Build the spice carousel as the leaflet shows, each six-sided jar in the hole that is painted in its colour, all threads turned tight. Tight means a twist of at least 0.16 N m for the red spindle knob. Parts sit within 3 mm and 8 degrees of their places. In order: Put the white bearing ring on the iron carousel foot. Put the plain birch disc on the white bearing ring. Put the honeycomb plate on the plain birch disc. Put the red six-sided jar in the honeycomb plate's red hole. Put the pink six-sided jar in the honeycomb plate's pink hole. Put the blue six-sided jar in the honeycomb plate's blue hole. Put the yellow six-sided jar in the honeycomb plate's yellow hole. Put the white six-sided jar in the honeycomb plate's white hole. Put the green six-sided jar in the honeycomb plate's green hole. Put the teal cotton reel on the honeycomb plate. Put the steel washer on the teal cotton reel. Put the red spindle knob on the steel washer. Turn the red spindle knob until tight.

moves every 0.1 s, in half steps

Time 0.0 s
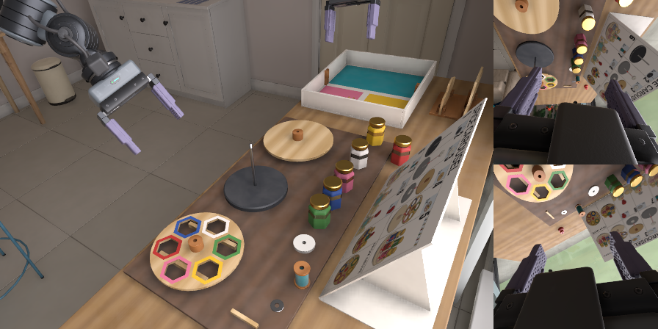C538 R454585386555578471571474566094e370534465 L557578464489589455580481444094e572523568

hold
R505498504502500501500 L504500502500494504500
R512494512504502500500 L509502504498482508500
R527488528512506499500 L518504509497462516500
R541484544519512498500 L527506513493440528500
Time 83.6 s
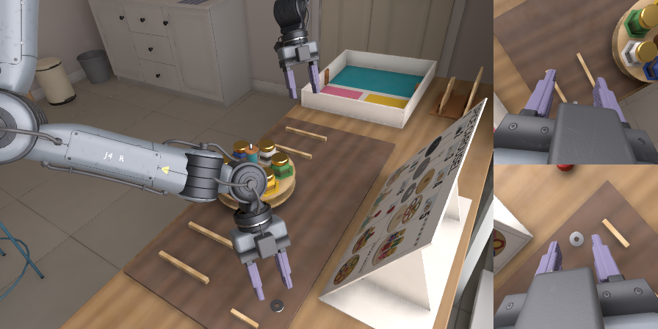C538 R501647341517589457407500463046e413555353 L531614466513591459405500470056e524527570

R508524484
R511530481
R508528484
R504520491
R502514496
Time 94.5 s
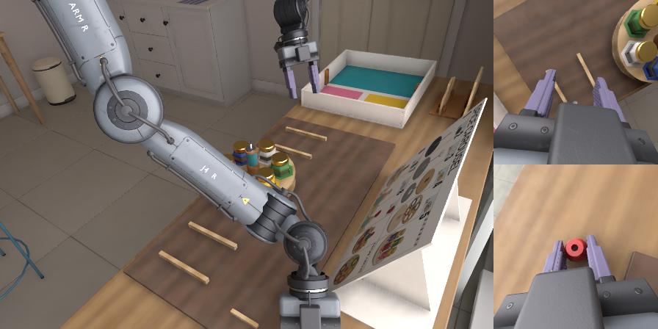C538 R514656307495571430400500507032e453561368 L531614466513591460405500470056e524527570

R500482509520486500500
R490476526533476500500
R485474546546466502500e388518503
R473478567555458506500
R460484589561454511500
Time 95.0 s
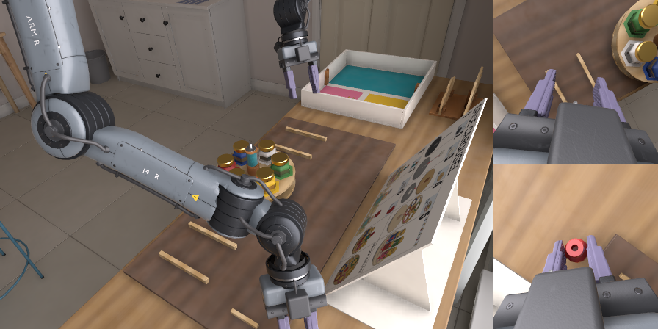C538 R509650319508593464403499478032e428565368 L531614466512591459405500470056e525527570

R448490601564452519500
R441494607563450525500
R440492609562450532500
R437490610559450539500
R446498596551452542500
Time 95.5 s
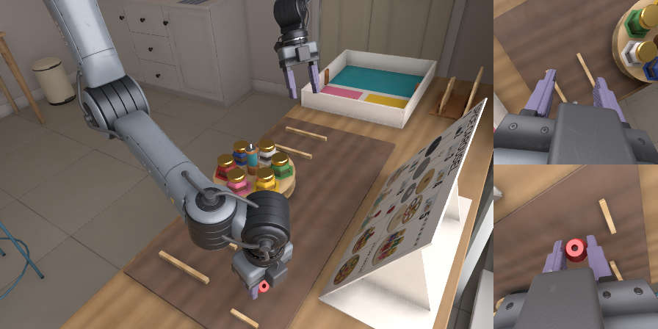C538 R493648348484597518423500436032e437570389 L531614466513591460405500470056e525528570

R457512573545456541500
R473520543535466534500
R489524519522476524500
R496520505511488514500
R497514501504496506520
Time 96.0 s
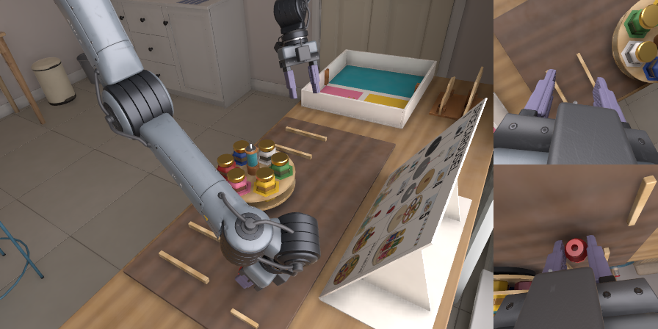C538 R488653355456584532440500420032e450566382 L531614466513591459405500470056e525527570

R499508502
R499504502
hold
hold
hold
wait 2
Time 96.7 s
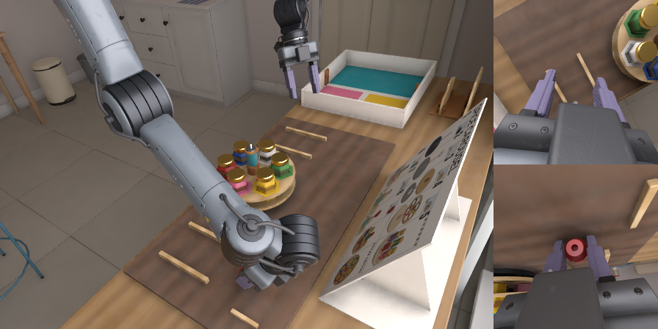C538 R487654355456584532441500419038e450566381 L531614466513591459405500470056e525527570

hold
hold
hold
R503498499494500493500
R504494497486500482500
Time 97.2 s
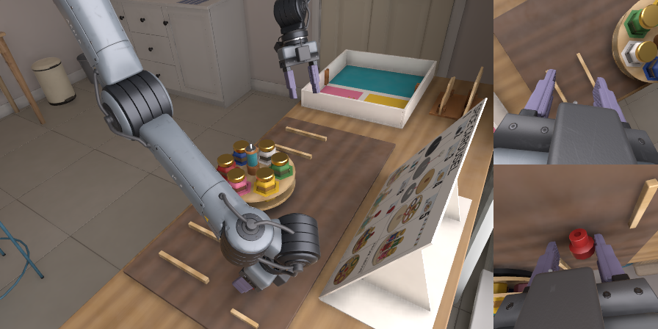C538 R488654355458585531441500420052e449566382 L531614466513591459405500470056e525527570

R504488495476498467500
R504482491465498453500
R502480490459498445500
R499478493458498443500
R499478497461496442500e310460457
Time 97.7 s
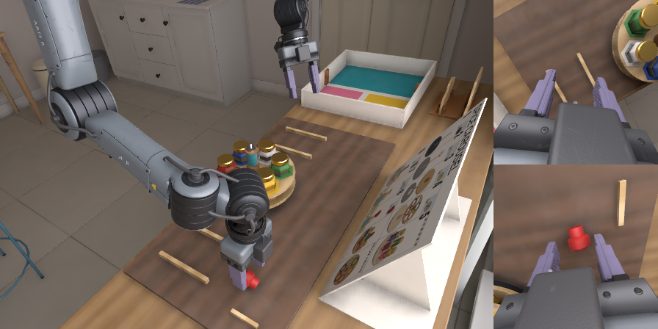C538 R489649353499600499442498419052e415569389 L531614466512591459405500470056e525527570

R497480505467496444500
R497482507467496447500
R494480504466496446500
R487476500462498445500
R485478499465498453500
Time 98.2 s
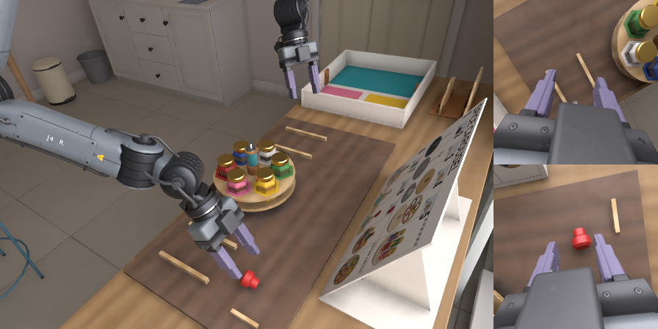C538 R487643354547583470444501417052e382554378 L531614466512591459405500470056e525527570

R487484499474498466500
R494490495485500480500
hold
hold
hold
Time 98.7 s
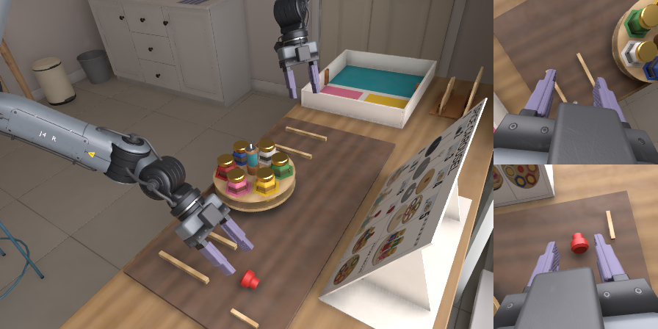C538 R486640354560569461445500417052e378552381 L531614466513591459405500470056e524527570

hold
R506510496500498500497
R513522491
R519534487500498500500
R519544489500498500500
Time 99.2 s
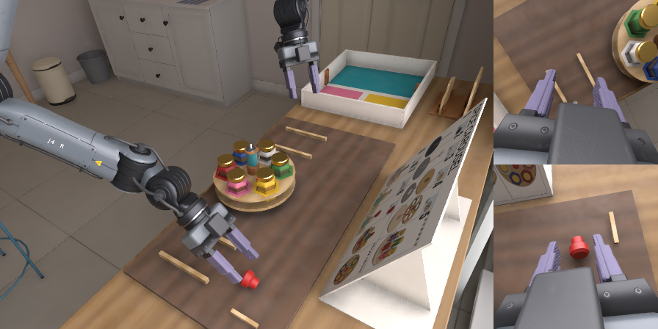C538 R489646352561569461446500416049e382555381 L531614466513591460405500470056e524527570

R512540493
R504530495
R501520498
R500512500500500500470
R500506500
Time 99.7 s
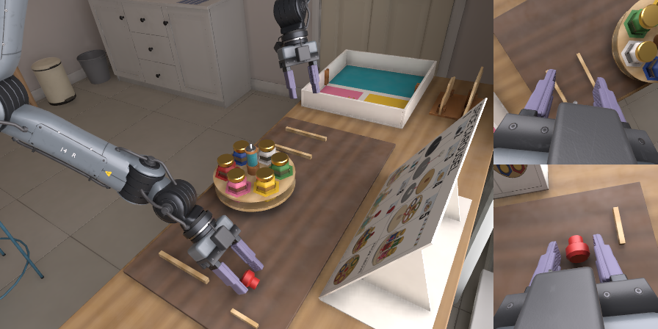C538 R490653351561569461446500416049e387558382 L531614466513591459405500470056e524527570

hold
R500502500
hold
R499500502
hold
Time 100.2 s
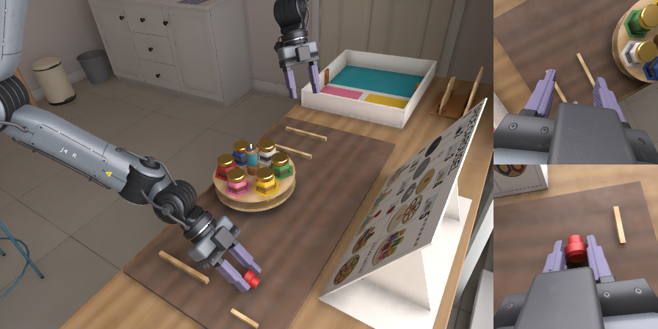C538 R490653351561569461446500416032e387558382 L531614466513591459405500470056e524527570

hold
hold
R501494503502488505500
R502488505505474509500
R502474505507452514500
R501464512508430521500
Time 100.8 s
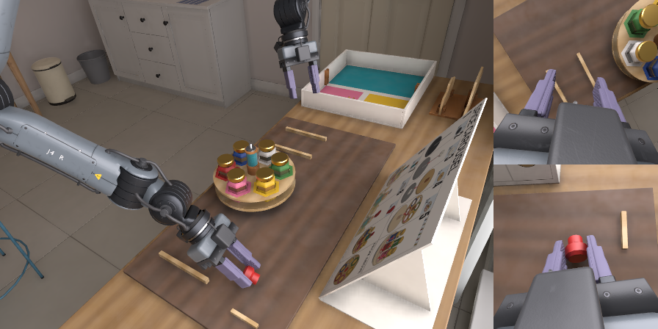C538 R490650353563574476464500407032e385554373 L531614466513591460405500470056e524527570

R498460514504416529500
R493460519502408534500
R492462527497406534500 L502500501
R488466530491406533500
R487472536484406530500
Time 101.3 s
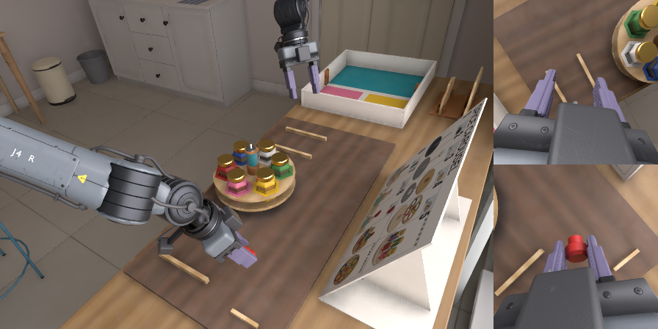C538 R488640359538590519546499411032e395542345 L531614466513591459405500470056e524528570

R490476540478404527500
R493478543476404524500
R495480544472406518500
R497480543468406511500
R500482542468406507500
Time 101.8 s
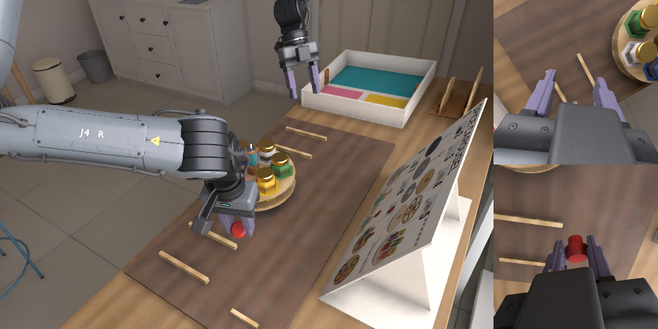C538 R486634370504599512598499481032e415545340 L531614466513591460405500470056e524528570

R505480542467406500500e567504494
R507480541467406495500e554498492
R510480540468406487500e529498496
R510480545473410483500e504492491
R508480544480422482500e492476479
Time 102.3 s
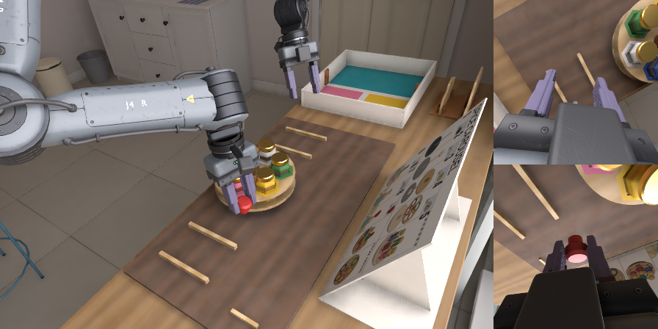C538 R488629382513598486576499565032e426545338 L531614466513591460405500470056e525528570

R509480542486434482500e496460467
R512478545489440481500e512450459
R513470566491444481500e544454463
R511460589493448481500
R509458599497464488500
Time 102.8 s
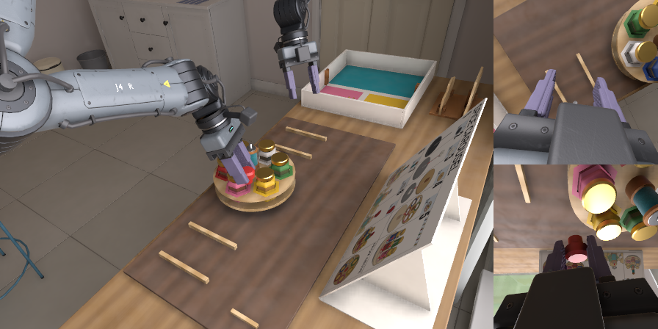C538 R491621399537592489528500596032e435535330 L531614466513591459405500470056e525528570

R507460598500484496500
R505464597
R504468586
R504486557
R505506527
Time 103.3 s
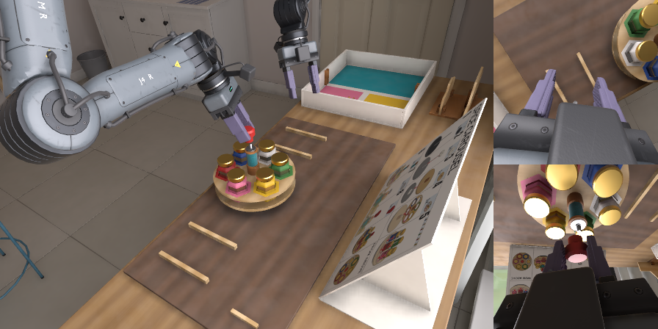C538 R492613422539592492521500598032e437550344 L531614466513591460405500470056e525528570

R506514507
R501510503
R497504501
R498502499
hold
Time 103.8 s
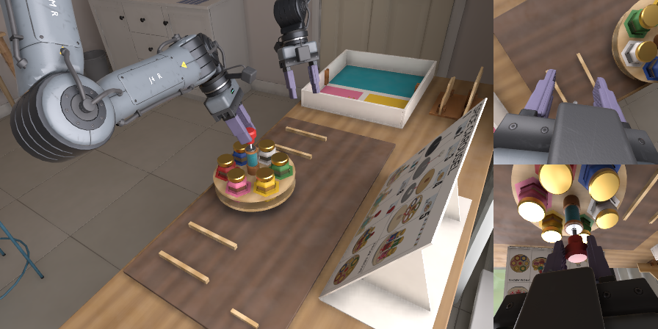C538 R492615423539592492521500598032e441550345 L531614466513591459405500470056e525528570

hold
hold
R501502503499500497500
R499504502500500496500
R501506498
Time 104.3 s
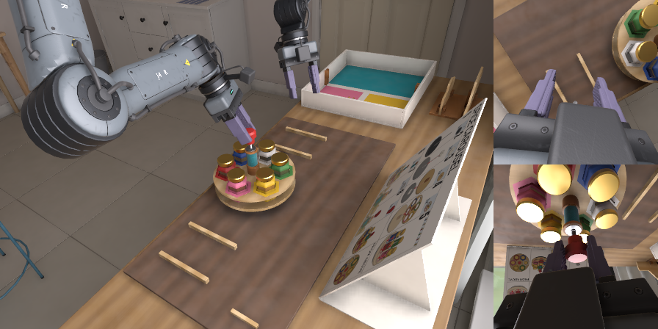C538 R493615423541591492521499598032e446547343 L531614466513591460405500470056e525528570

R499508497
R498510499500500500500
R500510500
R500510500
R499508502
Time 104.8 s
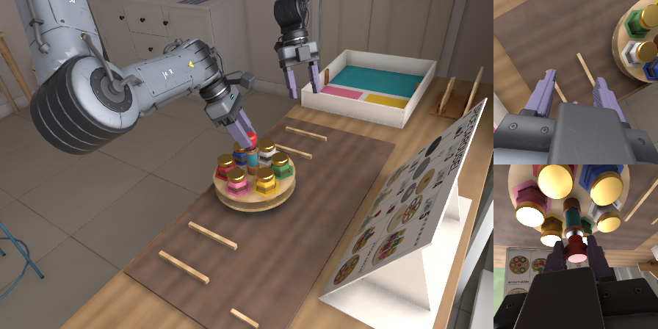C538 R492618423541591492521499598032e450546343 L531614466513591459405500470056e525528570

R500506500
hold
R499500502
hold
hold
hold
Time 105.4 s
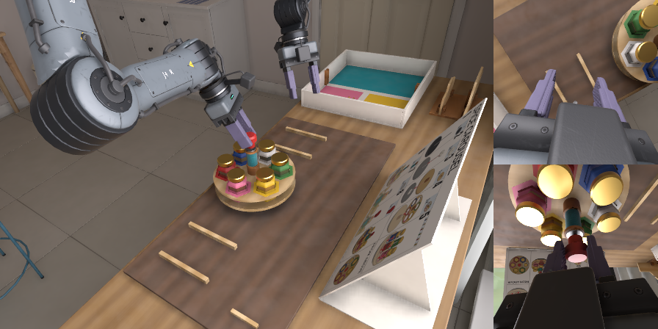C538 R492618423541591492521499598032e450546343 L531614466513591459405500470056e525528570

hold
hold
R499500502500500500518
hold
hold
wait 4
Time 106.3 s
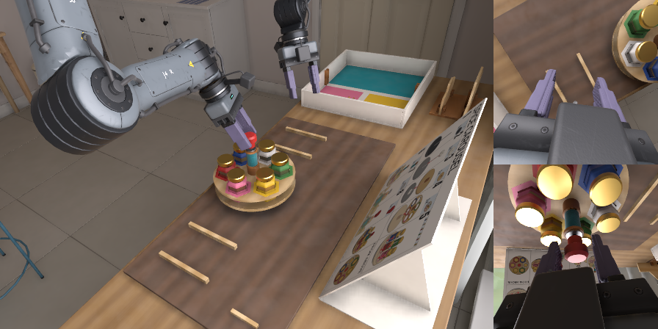C538 R492618423541591492521499598050e450546343 L531614466513591460405500470056e525528570

hold
hold
R502498501502508505500
R501498503504520511500
R495502502506526516500
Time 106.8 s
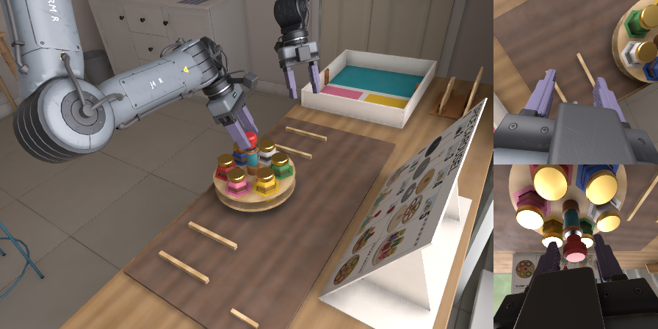C538 R492618424535593490531499595050e439552347 L531614466512591460405500470056e525528570

R500500500506530516500e386558577
R502500496507532519500e410544579
R501498498507532519500
R500498500512540521500
R504498500518554524500
